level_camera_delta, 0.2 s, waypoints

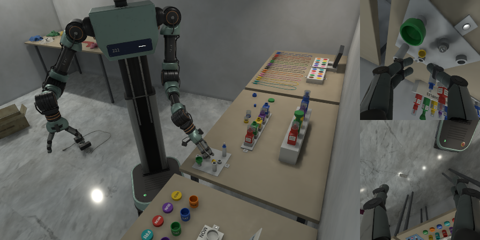R -603 675 894, 0 100 0, 90 0 43, 126, tips 0 -75 146, 12 74 147, -12 74 147. L 71 829 938, 56 79 -26, 4 29 96, 28, tips 0 23 145, 12 -22 147, -12 -22 147. Base. Camera 897, -5 55 83, 100 9 0

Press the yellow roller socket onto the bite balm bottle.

R501500500500500500500i500500500m500500500 L498514499499500499501t500500500i500500500m500499500 B500500500
